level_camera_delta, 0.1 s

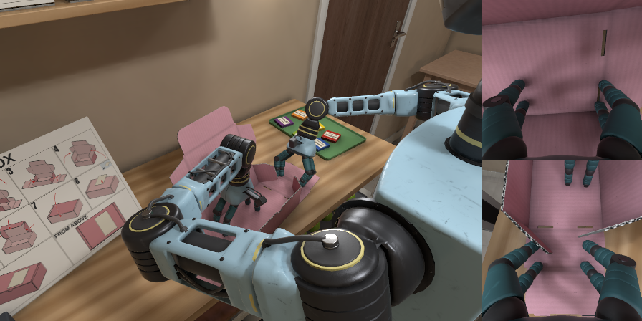R 157 629 727, -31 86 -40, -79 0 62, 61, tips 19 -40 131, 19 38 131, -19 38 131, -19 -38 131. L -4 645 586, 0 100 1, -70 0 -71, 107, tips 19 62 131, 19 -62 131, -19 -61 131, -19 61 131. Base. Camera 659, 0 61 79, 100 -1 0

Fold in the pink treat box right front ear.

R468501486501501500498t500502500i500500500m500500500r500500500 L500508499500500500499t500498501i500499499m500501500r500502500
